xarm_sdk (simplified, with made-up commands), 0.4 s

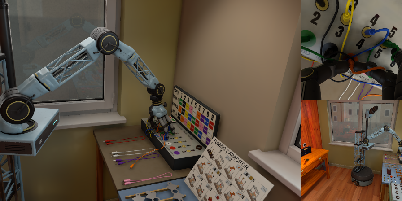R 744 418 857, 15 3 -99, 74 -67 9, 6, tips 0 -17 157, 30 96 175, 0 12 158, -30 95 176. Base. Camera 608 -1118 1631, 4 93 -35, 100 -2 8
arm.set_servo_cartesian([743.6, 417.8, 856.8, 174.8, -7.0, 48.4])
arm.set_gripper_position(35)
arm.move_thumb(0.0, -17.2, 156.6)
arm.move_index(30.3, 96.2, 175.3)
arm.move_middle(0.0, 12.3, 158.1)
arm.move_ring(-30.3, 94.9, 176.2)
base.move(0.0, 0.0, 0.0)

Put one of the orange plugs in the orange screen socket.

arm.set_servo_cartesian([743.5, 416.8, 843.5, 175.1, -6.2, 49.7])
arm.set_gripper_position(0)
arm.move_thumb(0.0, -4.3, 150.5)
arm.move_index(30.3, 94.4, 176.2)
arm.move_middle(0.0, -8.0, 147.3)
arm.move_ring(-30.3, 94.8, 176.3)
